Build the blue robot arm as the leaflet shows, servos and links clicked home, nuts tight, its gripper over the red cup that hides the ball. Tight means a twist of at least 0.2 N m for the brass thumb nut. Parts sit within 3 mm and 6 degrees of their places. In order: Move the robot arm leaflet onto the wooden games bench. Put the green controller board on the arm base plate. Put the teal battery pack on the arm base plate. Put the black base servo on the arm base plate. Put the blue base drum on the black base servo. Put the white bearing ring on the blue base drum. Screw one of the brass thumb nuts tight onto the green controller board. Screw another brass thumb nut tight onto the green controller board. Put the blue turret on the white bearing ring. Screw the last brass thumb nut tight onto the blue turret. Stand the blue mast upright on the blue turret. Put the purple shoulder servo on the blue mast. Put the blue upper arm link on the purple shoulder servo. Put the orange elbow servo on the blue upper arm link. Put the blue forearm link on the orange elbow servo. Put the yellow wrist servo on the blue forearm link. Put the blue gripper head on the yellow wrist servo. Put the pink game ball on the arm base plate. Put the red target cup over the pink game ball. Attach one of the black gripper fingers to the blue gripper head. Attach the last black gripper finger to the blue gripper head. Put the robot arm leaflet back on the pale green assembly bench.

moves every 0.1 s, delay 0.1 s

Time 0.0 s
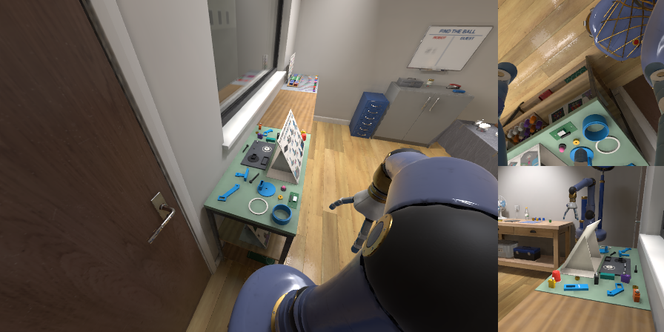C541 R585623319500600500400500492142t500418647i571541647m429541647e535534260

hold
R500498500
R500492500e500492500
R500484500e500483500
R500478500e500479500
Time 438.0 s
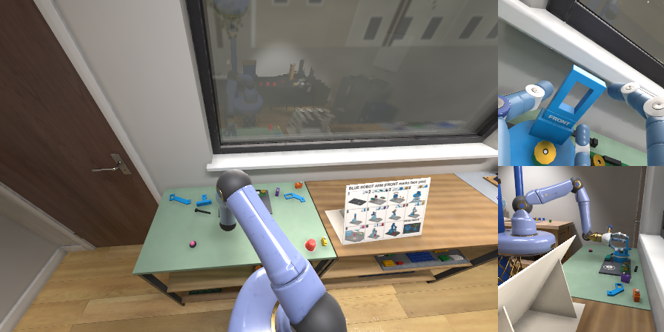C541 R476671408498509600600496502065t500458647i534522648m467521648e490587327

Ri501499499
Rt500501500
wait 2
R500499491
R500497483
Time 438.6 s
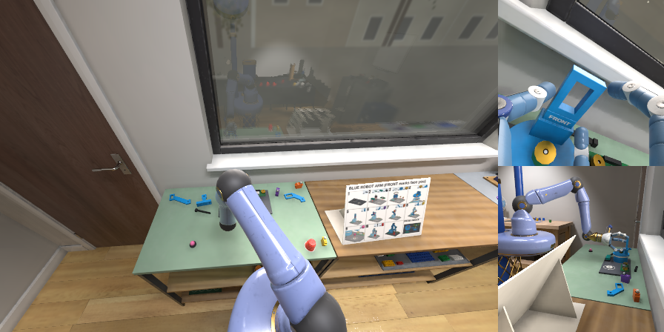C541 R477671407498509600600496502065t500460647i535521647m465521647e490587327

R501497480e499495496
R501498482e499496497
R500499489e499498498
hold
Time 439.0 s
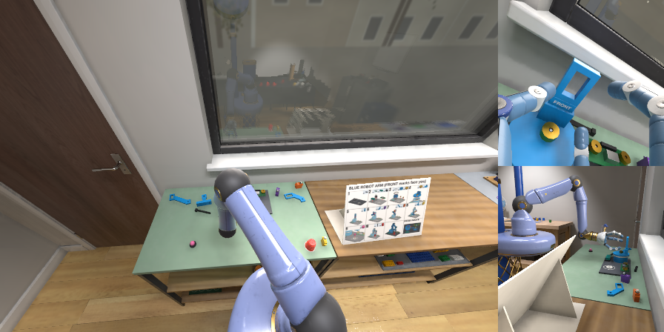C541 R477670399498509600600496502065t500460647i536521647m465521647e489585325

hold
hold
R500493495t500506500i495497500m505497500
R500486492t500511500i490494500m510494500
R500480494t500512500i489493500m511493500
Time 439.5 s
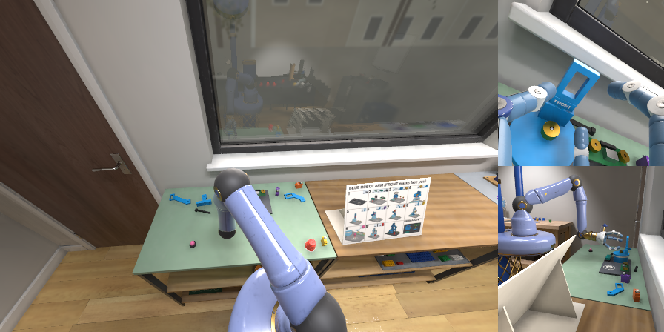C541 R477669398498509600600496502063t500462647i535520647m466520647e489583324

R500477497t500512500i489493500m511493500
R500478499t500512500i489493500m511493500
R501482499t500503499i495497498m504497498
R501490500t500509496i487493494m512493494
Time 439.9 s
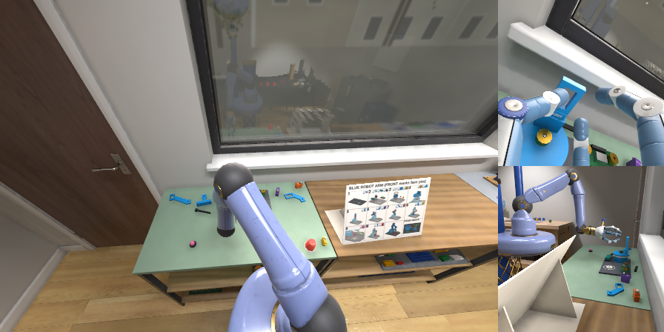C541 R477660396498509600600496502032t500478647i521512647m479512647e491575320

R500497500t500502500i497498500m503498500
Rt500506499i493496498m507496498
Rt500510496i488493494m512493494
Rt500499501i501501501m499501501
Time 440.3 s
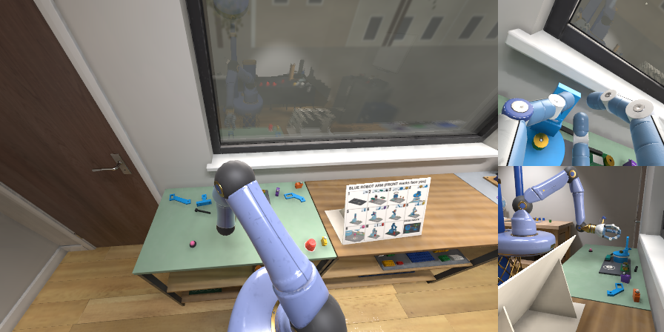C541 R477657396499509600600496502016t500483645i514508645m486508645e492573319

R504499502500501501500i506504504m494504504
R512499505500505502500m492505505
R525499509499511503500i504502502
R538500512499517505500
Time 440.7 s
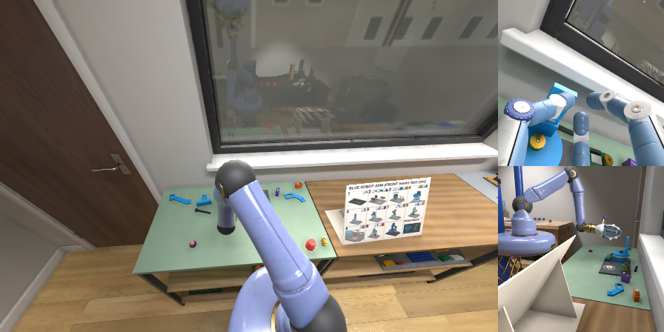C541 R479657397501509600600497499017t500483646i514508646m486508646e492573320

R549500513499522508500
R560502511499528511500
R569504506499532514500
R574506499499536517500
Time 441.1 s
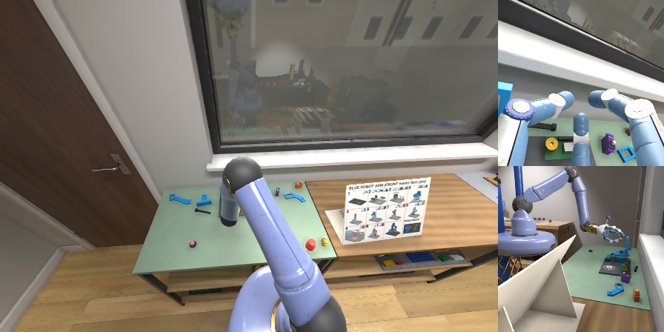C541 R501657403531513594594509467020t500482646i515509647m484509647e497573323

R575509491499540519500e519497508
R572514482501543522500e519498508
R565519474503546526500e523498509
R555522469505547528500e526497509
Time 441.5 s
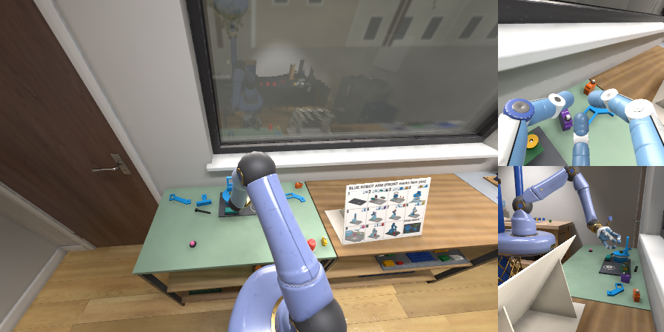C541 R534662398572528564556531423020t500482646i516509647m484509647e506571327

R541524468507547529500e527497508
R525525471509547530500e527498507
R512524477511547531500e528498506
R501520486512546531500e528497504
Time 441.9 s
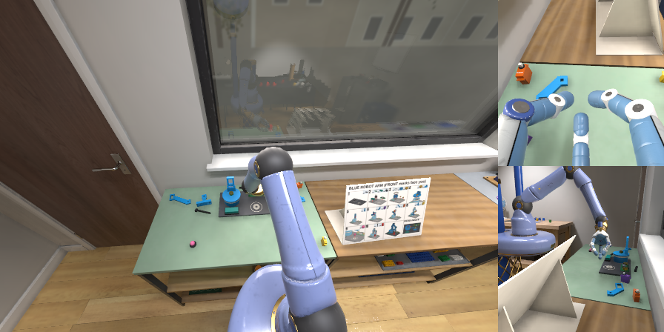C541 R553674384580559514479549415020t500482646i516509647m484509647e517571330

R492515497513543529500e528497503
R487510507515541528500e527498502
R486505515515538526500e525498501
R487500522514534523500e523498500
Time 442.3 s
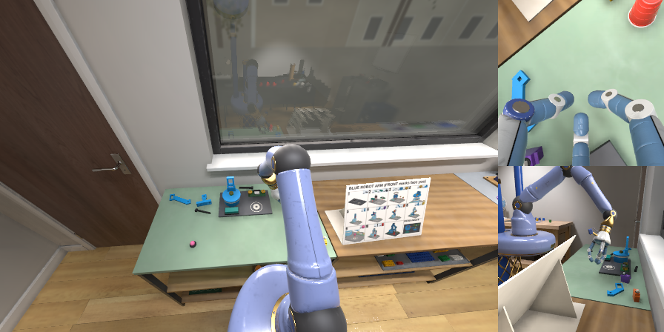C541 R550682381547587487417538460020t500482646i516509647m484509647e527570332

R489495526514530521500e521498500
R492493526512526518500e518498499
R496491523510521514500e515498499
R498492520508516511500e512498498
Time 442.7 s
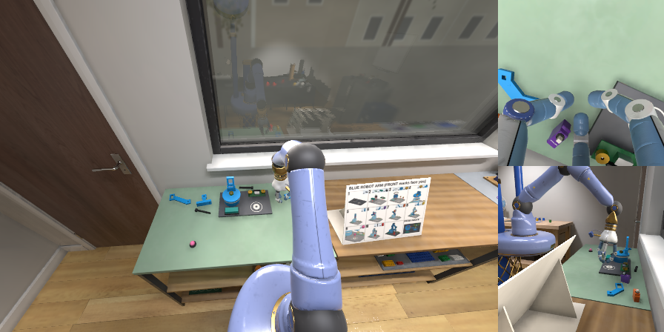C541 R544681391513599492401514508020t500482646i516509647m484509647e535569332

R498494514506511508500e508499498
R499496507503506505500
R500498502
hold
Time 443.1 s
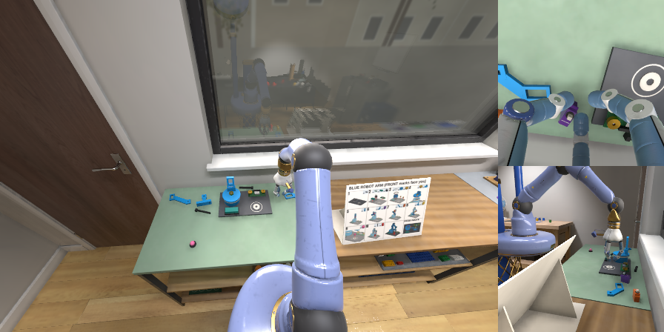C541 R543678397500600499403500526020t500482646i516509647m484509647e539569331

hold
R500502497501500500500
R500504498
R499503513
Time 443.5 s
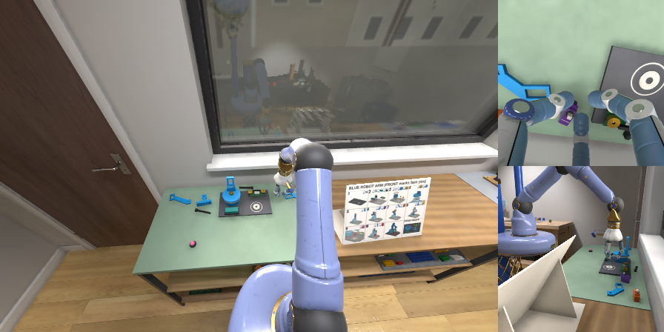C541 R543678397500600500403500526020t500482646i516509647m484509647e539568331

R497502531
R497502537
R497502535
R497505529
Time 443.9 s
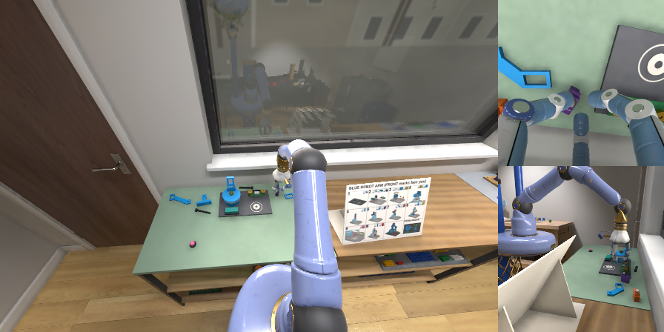C541 R542679407500600500404500526020t500482646i516509647m484509647e539577336

R498508523
R499510513
R500511504
R500507500
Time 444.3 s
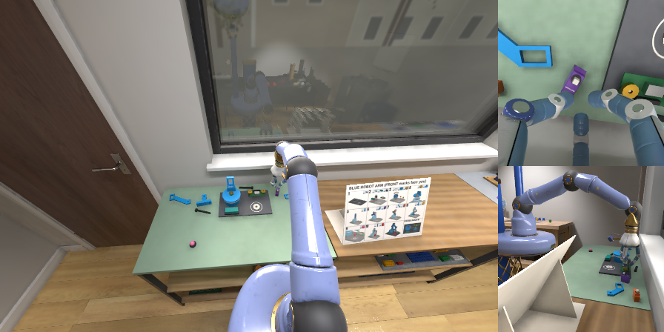C541 R541682417500600500403500526020t500482646i516509647m484509647e539589342

hold
hold
hold
Rt500491500i501501500m499500500
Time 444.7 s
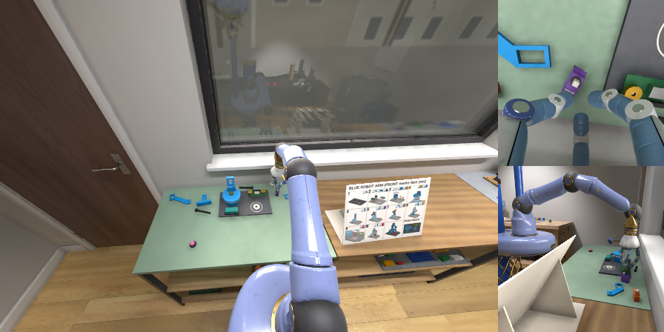C541 R541684417500600500403500526020t500482646i516509647m484509647e539589343

hold
Rt500490500
Rt500489500
Rt500491500
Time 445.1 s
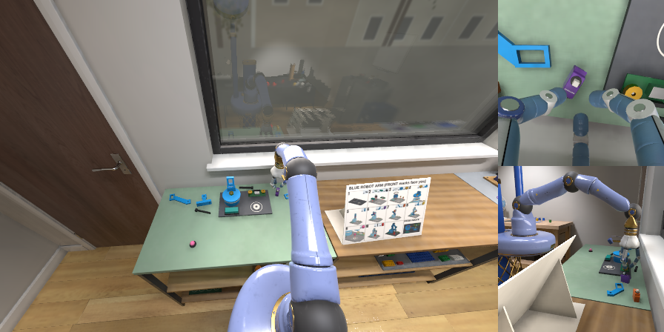C541 R541684417500600500403500526028t500472647i516509647m484509647e539589343

hold
hold
hold
hold
R501510501500501500500
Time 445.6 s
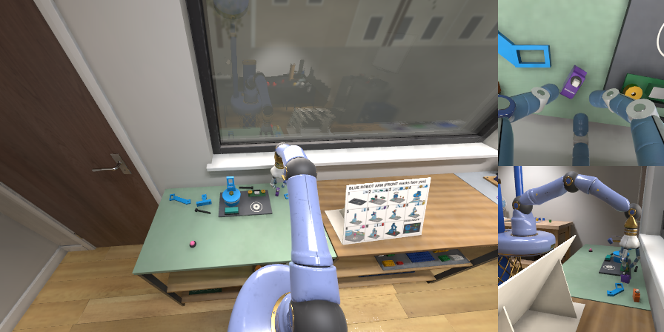C541 R541684417500600500403500526033t500464646i516510647m484509647e539589343

R501520502
R501524502500501500500
R500521501
R500516500
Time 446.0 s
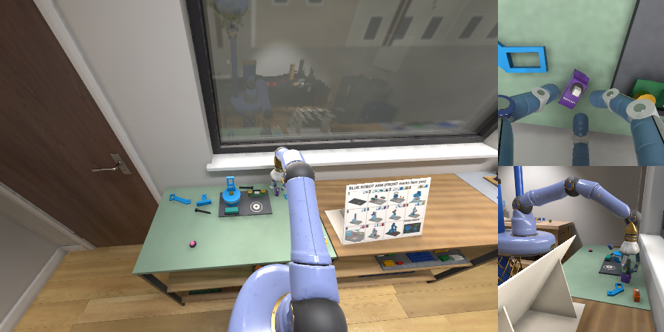C541 R541692418500600500404500527033t500464646i517510647m484509647e539594344

R500512500
R500506500
hold
hold
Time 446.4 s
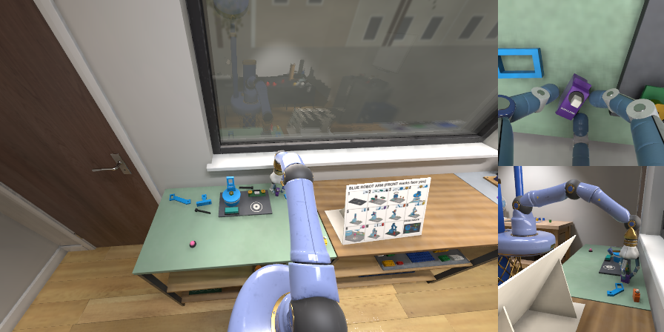C541 R541697418500600500404500527033t500464646i517510647m484509647e539598345

hold
Rt500506503i493496499m507496499
hold
Rt500508502i493496499m508496499
Rt500512499i492495497m508496497
Rt500513498i492495497m508496497
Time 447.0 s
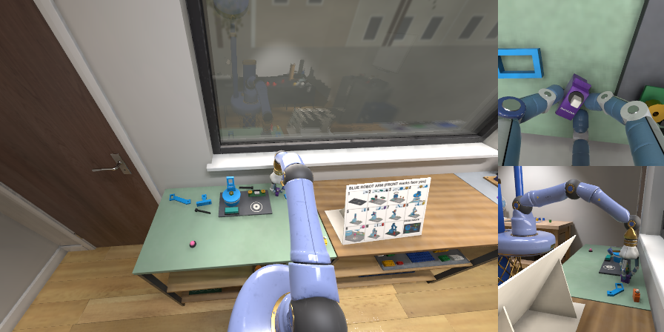C541 R541697418500600500404500527019t500470649i510506646m490506646e539598345

Rt500514497i492495496m509494495
Ri492493496
Rm507492496
Rm506492496
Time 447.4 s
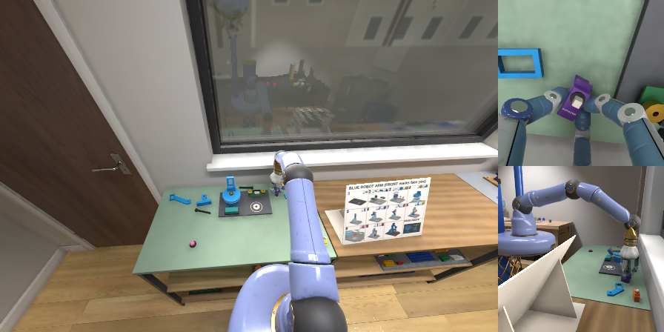C541 R541697418500600500404500527013t500475650i507506646m493506646e539598345

hold
Ri494493496m505493496
hold
R500498500
R499488500500499499500
R497477498500496497500
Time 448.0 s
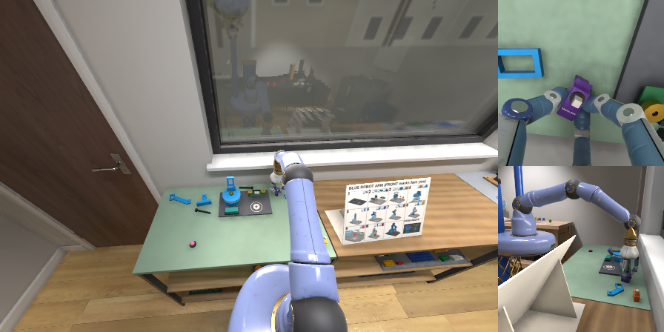C541 R541696418500600500404500527013t500475650i507506646m493506646e539597345

R488475494501486490500
R480480491501475482500
R474485489500468477500
R473489488498466475500
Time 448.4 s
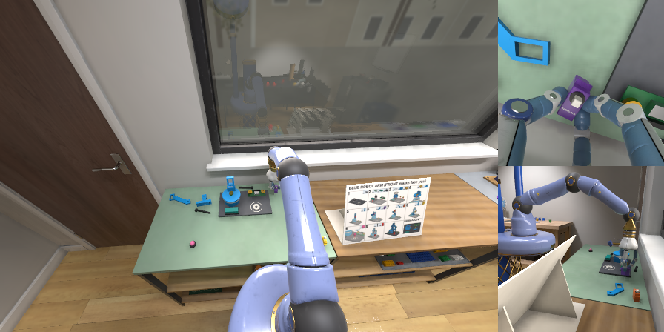C541 R537687416514599503401514508013t500475650i507506646m493506646e531588342

R474491487496466474500
R474493488495466473500
R474493488493466473500
R474494487491466473500
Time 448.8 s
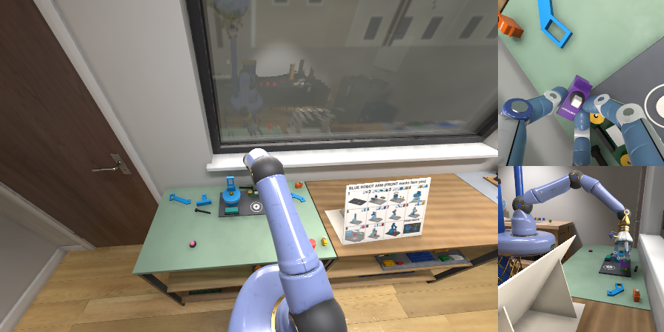C541 R527683411545588514422547459013t500475650i507506646m493506646e510583336

R473494486490466474500e456503479
R471494486489466475500
R471494485489466477500
R472493485489465479500
